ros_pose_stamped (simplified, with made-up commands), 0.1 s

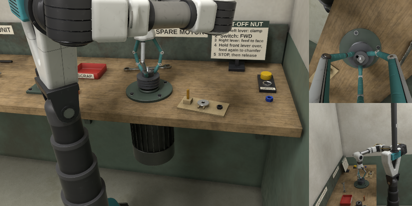R 400 127 88, 1 1 -100, 71 71 2, 42, tips 0 -27 198, 24 15 199, -24 14 199. Base. Camera -168 -813 598, 46 73 -51, 83 -56 -6
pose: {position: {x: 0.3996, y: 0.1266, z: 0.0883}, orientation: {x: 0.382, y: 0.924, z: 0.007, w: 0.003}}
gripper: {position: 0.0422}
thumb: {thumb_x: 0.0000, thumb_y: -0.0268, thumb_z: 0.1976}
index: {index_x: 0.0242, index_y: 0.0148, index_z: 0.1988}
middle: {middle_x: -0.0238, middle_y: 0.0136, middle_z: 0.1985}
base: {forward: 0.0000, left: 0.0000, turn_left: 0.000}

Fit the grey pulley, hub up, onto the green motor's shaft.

pose: {position: {x: 0.4001, y: 0.1265, z: 0.0865}, orientation: {x: 0.382, y: 0.924, z: 0.008, w: 0.003}}
gripper: {position: 0.0283}
thumb: {thumb_x: 0.0000, thumb_y: -0.0178, thumb_z: 0.1946}
index: {index_x: 0.0112, index_y: 0.0072, index_z: 0.1943}
middle: {middle_x: -0.0113, middle_y: 0.0066, middle_z: 0.1945}
base: {forward: 0.0000, left: 0.0001, turn_left: 0.000}
